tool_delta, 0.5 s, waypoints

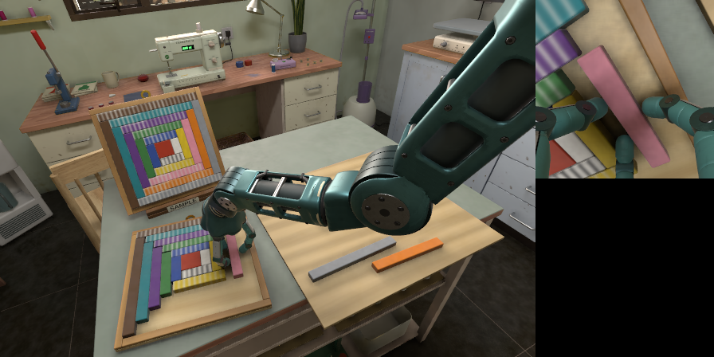R -127 555 452, 0 100 0, 70 0 -72, 39, tips 0 -27 152, 24 14 152, -24 14 152. Base. Camera 583, -4 60 80, 100 7 0

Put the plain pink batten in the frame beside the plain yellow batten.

R490496486513478500503t500498500i500500500m499500500 B500500500
